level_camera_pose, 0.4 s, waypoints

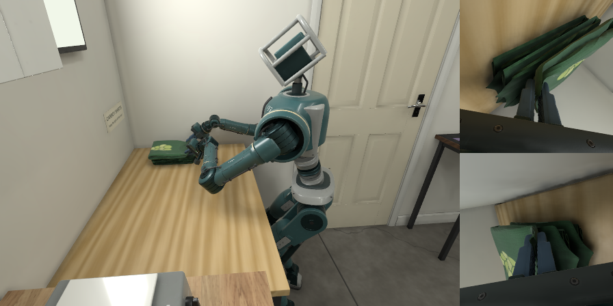R -258 596 1389, -78 62 9, 63 77 9, 6. L -240 596 1229, -67 49 56, -64 -77 -9, 7. Base. Camera 1458, -1 44 90, 100 2 0
R436649597422562509563577509006 L440649557433549556436423491007 B500500500

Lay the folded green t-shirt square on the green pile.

R437649597423563509564576509004 L441649558433549556436423490006
